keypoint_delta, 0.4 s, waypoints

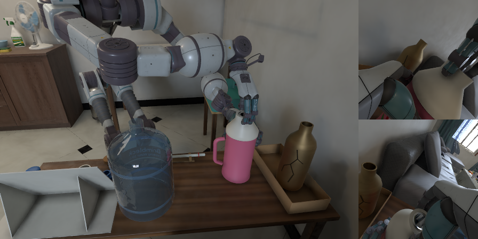R 245 393 709, 2 100 1, 3 1 -100, 55, tips 20 19 153, 30 94 154, 6 95 154. L 249 511 727, -29 33 -90, -95 -1 30, 110, tips 21 9 153, 30 -122 155, 6 -121 155. Camera 696, -1 50 87, 100 2 0

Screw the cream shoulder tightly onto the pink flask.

R500501500544501461449500531t505538490i499477495m500488497 L500500500514501494486500503t500465504i499526502m500515500
